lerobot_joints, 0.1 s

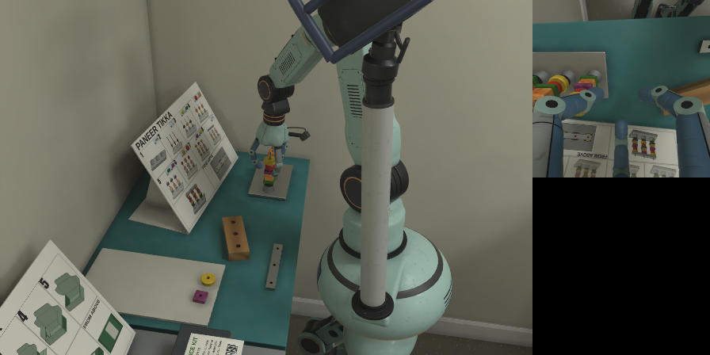R joints 27 3 132 6 37 -104, 290 -152 152, 1 -1 -100, 29 96 -1, 48, tips 0 -32 146, 27 16 147, -28 16 147. Torso joints 269. Base. Camera -152 996 978, 30 -76 -58, -92 -39 4
{"j1.pos": 26.8, "j2.pos": 3.4, "j3.pos": 131.7, "j4.pos": 5.6, "j5.pos": 36.8, "j6.pos": -104.2, "grip.pos": 34, "thumb_x.pos": 0.0, "thumb_y.pos": -32.2, "thumb_z.pos": 146.4, "index_x.pos": 27.3, "index_y.pos": 16.3, "index_z.pos": 146.5, "middle_x.pos": -27.6, "middle_y.pos": 16.0, "middle_z.pos": 146.6, "t1.pos": 269.0, "forward.pos": 0.0, "left.pos": 0.0, "turn_left.pos": 0.0}

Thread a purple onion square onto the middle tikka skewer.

{"j1.pos": 19.0, "j2.pos": 1.0, "j3.pos": 137.1, "j4.pos": 4.8, "j5.pos": 34.0, "j6.pos": -95.6, "grip.pos": 34, "thumb_x.pos": 0.0, "thumb_y.pos": -32.3, "thumb_z.pos": 146.4, "index_x.pos": 27.4, "index_y.pos": 16.5, "index_z.pos": 146.5, "middle_x.pos": -27.7, "middle_y.pos": 16.3, "middle_z.pos": 146.6, "t1.pos": 268.9, "forward.pos": -0.2, "left.pos": -0.1, "turn_left.pos": 0.0}
